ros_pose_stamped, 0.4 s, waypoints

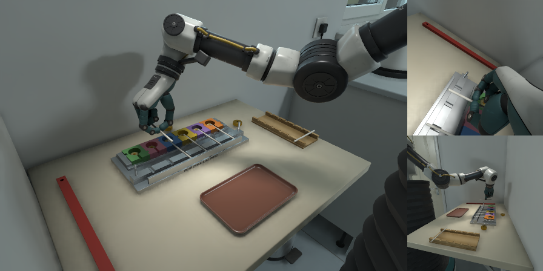R 558 -300 93, -11 11 -99, 69 73 0, 0, tips 18 36 106, 20 51 108, 7 45 65, -10 41 58, -21 41 52. Base. Camera 400 223 425, 8 -84 -53, -99 -11 2
pose: {position: {x: 0.5580, y: -0.2995, z: 0.0934}, orientation: {x: -0.369, y: -0.926, z: -0.028, w: 0.073}}
gripper: {position: 0.0000}
thumb: {thumb_x: 0.0178, thumb_y: 0.0364, thumb_z: 0.1061}
index: {index_x: 0.0198, index_y: 0.0510, index_z: 0.1076}
middle: {middle_x: 0.0067, middle_y: 0.0448, middle_z: 0.0649}
ring: {ring_x: -0.0102, ring_y: 0.0415, ring_z: 0.0577}
little: {little_x: -0.0215, little_y: 0.0415, little_z: 0.0521}
base: {forward: 0.0000, left: 0.0000, turn_left: 0.000}

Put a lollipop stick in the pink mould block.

pose: {position: {x: 0.5571, y: -0.3008, z: 0.0930}, orientation: {x: -0.369, y: -0.926, z: -0.031, w: 0.073}}
thumb: {thumb_x: 0.0182, thumb_y: 0.0397, thumb_z: 0.1043}
index: {index_x: 0.0201, index_y: 0.0479, index_z: 0.1054}
middle: {middle_x: 0.0068, middle_y: 0.0443, middle_z: 0.0653}
ring: {ring_x: -0.0104, ring_y: 0.0416, ring_z: 0.0576}
little: {little_x: -0.0211, little_y: 0.0415, little_z: 0.0519}
base: {forward: -0.0017, left: -0.0014, turn_left: -0.001}
